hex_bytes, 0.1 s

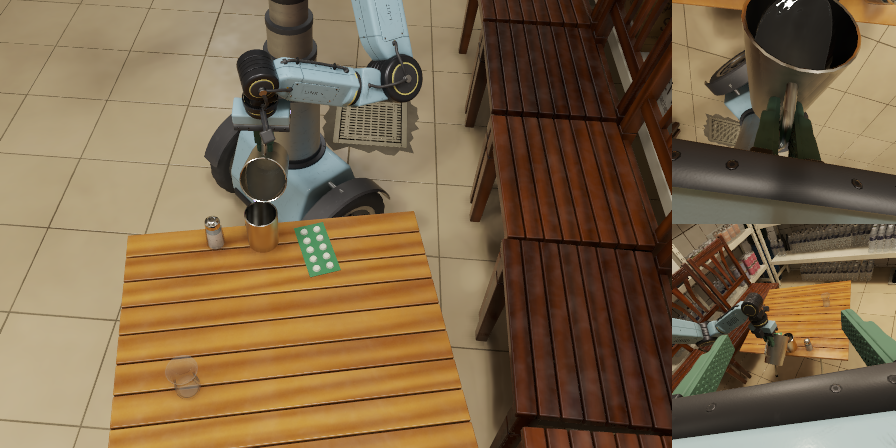R -438 530 1189, 47 32 -82, -88 10 -46, 110. L -127 940 967, -1 99 14, -100 -1 1, 10. Camera 1734, 2 78 63, 100 -2 0

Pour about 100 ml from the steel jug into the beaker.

8008007FF8008008000008077F37F17F37B57E5FFF
